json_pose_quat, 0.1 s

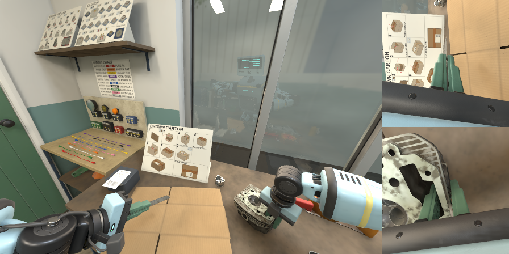R 466 -354 52, 1 0 -100, -88 -48 -1, 18. L 485 95 193, 62 -61 -50, -36 35 -87, 1. Base. Head -7 23. Camera 204 -12 571, 91 -12 -39, -13 -99 0
{"right": {"position": [0.466, -0.354, 0.052], "rotation": [0.003, -0.860, 0.511, -0.002], "gripper": 0.018}, "left": {"position": [0.485, 0.095, 0.193], "rotation": [0.192, -0.338, 0.797, -0.462], "gripper": 0.001}, "base": [0.000, 0.000, 0.000], "head": [-0.129, 0.403]}

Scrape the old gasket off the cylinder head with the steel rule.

{"right": {"position": [0.466, -0.354, 0.060], "rotation": [0.008, -0.857, 0.514, -0.004], "gripper": 0.027}, "left": {"position": [0.486, 0.095, 0.193], "gripper": 0.000}, "head": [-0.127, 0.403]}
